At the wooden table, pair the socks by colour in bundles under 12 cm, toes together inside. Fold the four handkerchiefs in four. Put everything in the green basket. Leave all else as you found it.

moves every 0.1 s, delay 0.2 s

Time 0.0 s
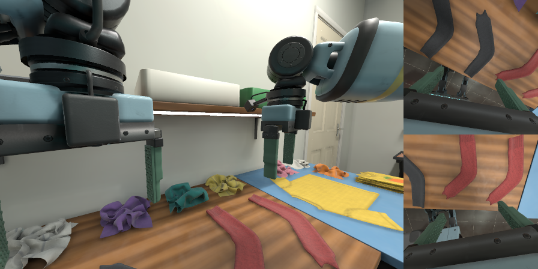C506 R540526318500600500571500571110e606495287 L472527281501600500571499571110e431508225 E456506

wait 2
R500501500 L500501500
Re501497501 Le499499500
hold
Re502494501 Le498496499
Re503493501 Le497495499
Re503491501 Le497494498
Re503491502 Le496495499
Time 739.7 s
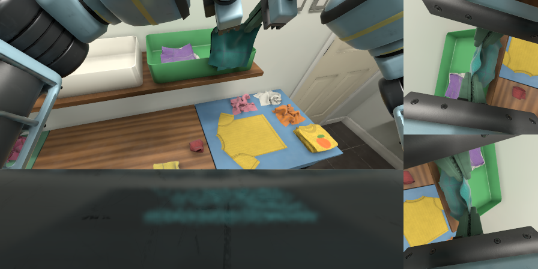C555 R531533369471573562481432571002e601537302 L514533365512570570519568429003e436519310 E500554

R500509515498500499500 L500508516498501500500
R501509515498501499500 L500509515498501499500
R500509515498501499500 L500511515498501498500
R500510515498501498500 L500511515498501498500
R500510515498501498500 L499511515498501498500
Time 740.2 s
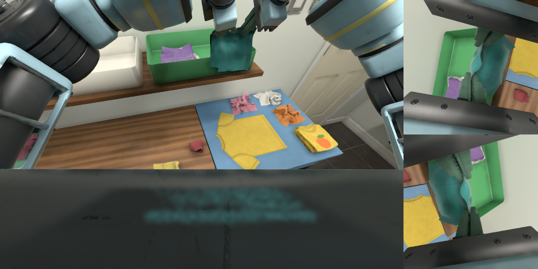C555 R531538378473576559481435574002e596538305 L514538374514573567519565426003e438522311 E500554

R498510514498501498500 L498511514497501498500
R498510513497501499500 L497511514497501499500
R497510513497501499500 L497510514498500499500
R497511513497501498500 L497511514497500498500
R497511513497501498500 L497512513497501498500
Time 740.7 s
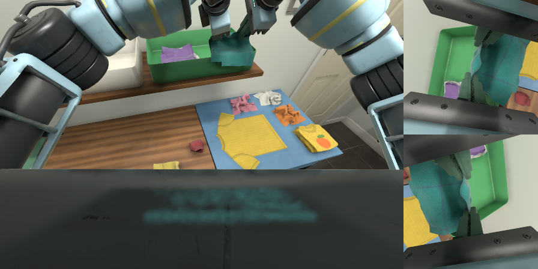C555 R530544386476580555480440578002e590538307 L513544382516576563520560423003e439526311 E500554

R497510512497501498500 L496510511497501498500
R497508510498500498500 L497509510497501498500
R498506507498500499500 L498507508
R499504505 L499505505499500500500
R499502502 L499502502
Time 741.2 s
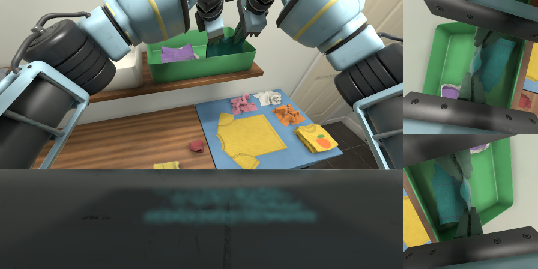C555 R528549392479583551479445581002e583537309 L512550388520578559521555419003e441530312 E500554

hold
hold
hold
R500502503499500499500 L499501503499500499500
R498504506 L498503506
R496505509499500500500 L497505508499500500500
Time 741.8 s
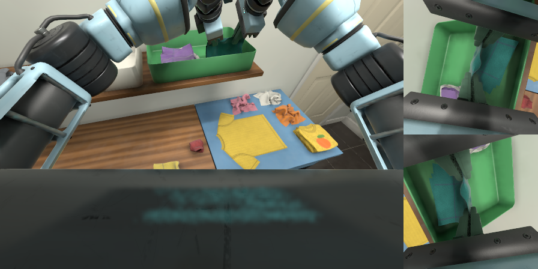C555 R528550392479583551479445581002e582537310 L511550389520579558521555419003e441530312 E500554

R496506510499501500500 L495507510499500500500
R496507511499501499500 L495508511499500499500
R496509512499500499500 L496509512499500499500
R496510512499500499500 L496510512499500500500
R497510511499500500500 L496510511499500500500
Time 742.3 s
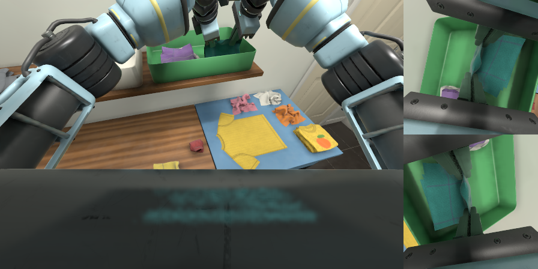C555 R526553398480585549479448582002e575536311 L509554394521580557522553418003e444531312 E500554

R497510511499500500500 L497510511499500500500
R497511511 L497510510499500500500
R497511510499500499500 L497511510499500500500
R498512509 L497512510
R498511509 L497512509499500500500
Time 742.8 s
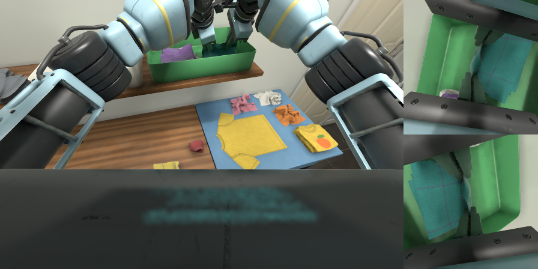C555 R524559404481586547478449583002e566536312 L507559400521581555522551417003e449533311 E500554

R499510507 L498510507
R499507505 L499508505
R499506503499501500500 L499506503
R500505502 L499503502
R500501501
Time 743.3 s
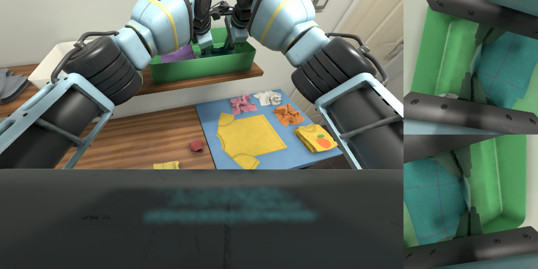C555 R523564408481586547478450584003e559536312 L506565404521582554522550416003e453535311 E500554

hold
hold
R500499502500500500523 L499499502500500500523
R499497505 L498498505
R498496507 L498496506
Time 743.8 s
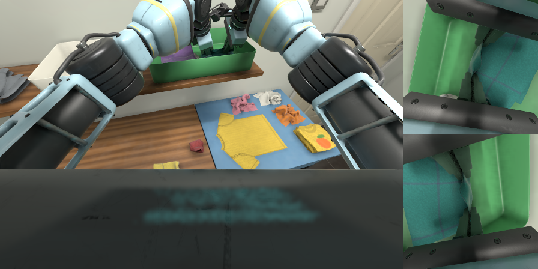C555 R523565408481587546478450584006e558535312 L506565404521581554522550416007e454534310 E500554

R498496505 L499497505
Re479488495
R500499500500500499500
hold
hold
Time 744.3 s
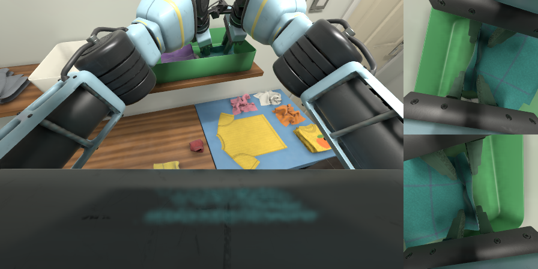C555 R522563410481587546478451584026e547529310 L506564407521581554522550416026e461531308 E500554

hold
hold
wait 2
R500495504503500501500e522509505 L499495502503499501500
R500491504507499503503e542517508 L499491503506499501503
R501489504508499503500e537514504 L499488503507500502500
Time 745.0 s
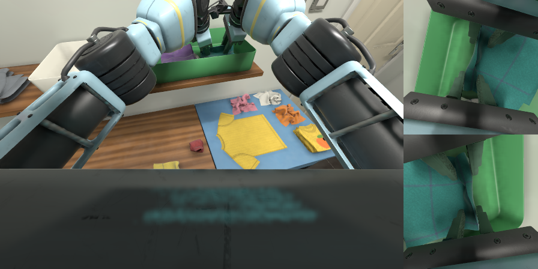C555 R522562411481586548478449583026e551530311 L505563407521580556522552417026e459532309 E500554

R500481504509500503500 L499481503508501502500
R499481503507500502500 L497481503507500502500
R499479503505500502500 L497479503506500501500
R500477500504499502500 L499477499504500501500e492488500
R502481495 L499480494502499501500e490488500
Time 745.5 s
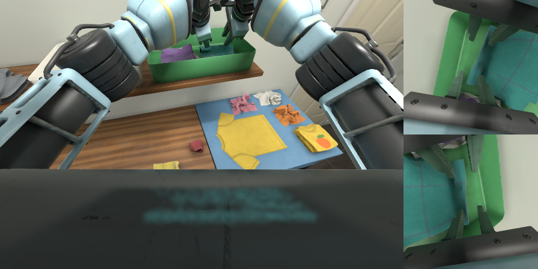C555 R522553413477577559480437575029e563533312 L504553409518573566520563425029e451531311 E500554

R502482491501500501500 L499481490502499501500e487490500
R502480489502499501500 L498481487501500501500e486491500
R503484488501499501500 L498484486500500501500
R502490487 L499488486500499501500
R502489487499499501500 L499488485500499501500
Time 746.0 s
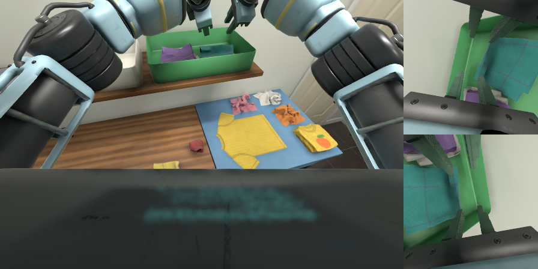C555 R523543408475575561481434573029e570531312 L503543403516571568520565427029e445525311 E500554

R503488485 L498488483
R502490483499499501500 L498489481499499501500
R502492482 L498491481
R502494483499499501500 L499493482
R502496485 L498495483498499500500
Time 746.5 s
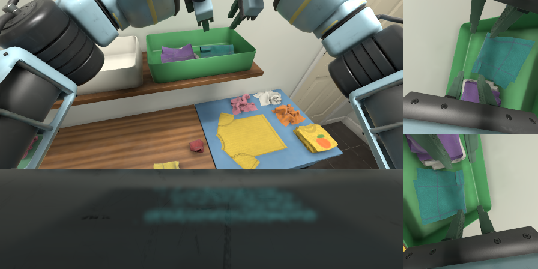C555 R525537399473575560481435573029e579531310 L503537394514572568520565427029e437522311 E500554

R501497488499499501500 L499497486
R500498491 L500498491499500501500
R500500496499500500500 L500499496
R500501499 L500500499
hold
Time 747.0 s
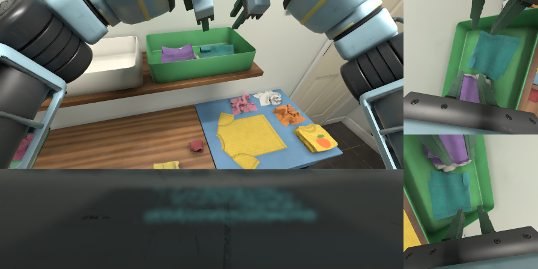C555 R525535394471576559481435574029e583532309 L502535387512573567520564426029e434521310 E500554

R500500500
B499501501
B493504510
B481510527
B469517544
B460521555
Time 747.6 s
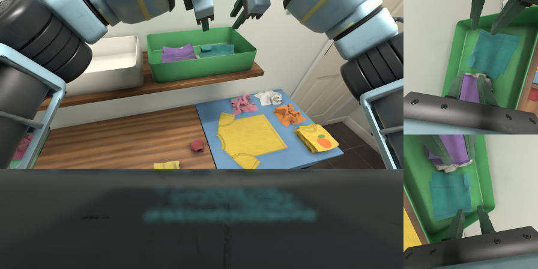C555 R525536393471576558481436574029e580532308 L502536387512574567520564426029e431521307 E500554

B457522559
B460520555
L504501501 B469516544
B481510528
hold
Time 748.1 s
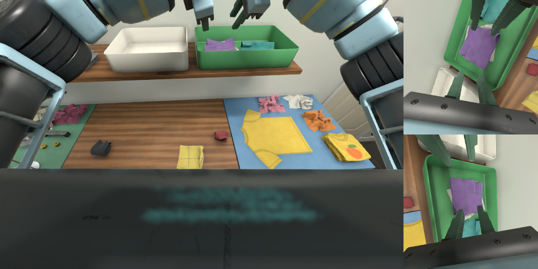C554 R525535394472576559480435574029e582532310 L502535387513573567520564426029e433522309 E500554

hold
hold
hold
hold
hold
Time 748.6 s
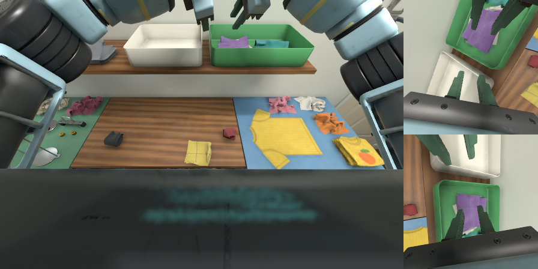C555 R525536393472576558481436574029e582532308 L502536387512574567520564426029e433521310 E500554

hold
hold
hold
hold
R499500489 L499500490
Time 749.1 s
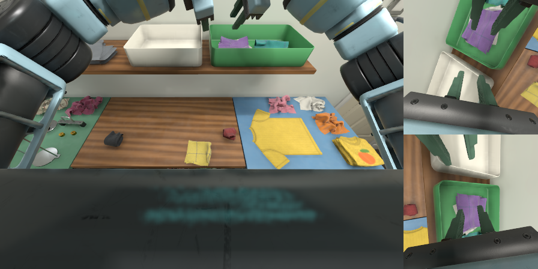C555 R525536393472576559480436574029e583532309 L502535387512573567520564426029e434521310 E500554

R500501479501500500500 L500501480501500500500
R501502470 L500502470
R500503463 L500503463
R499506460 L499506460500500500500
R499508460 L499509461
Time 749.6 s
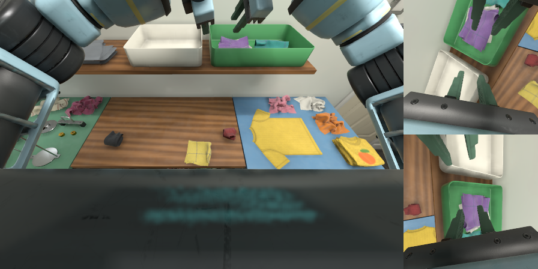C555 R525536383472575560481435573029e591536307 L502536377512572568520565427029e427522310 E500554

R499510463500500501500 L499511463e487501498
R500512468500499500503 L499513466499499500503
R500518472497499499500 L499519469498499500500
R499527473494498499504 L500528471495498499500
R497534475492496498500 L499534474492497498500
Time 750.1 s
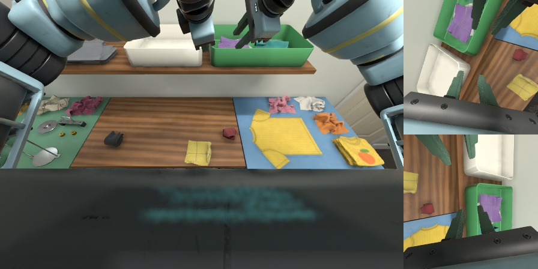C555 R525542364472575560480434573032e601541303 L501542357512572568520565427032e420525310 E500554

R498539477491495497500 L499539475490496498500
R497543480490495497500e506515496 L499543477490495497500
R497543484490494497503 L500543479490494497504
R497539489491493497500 L500539481491493497500e500520502
R497536493492492496500 L500536483492492497503e500518501
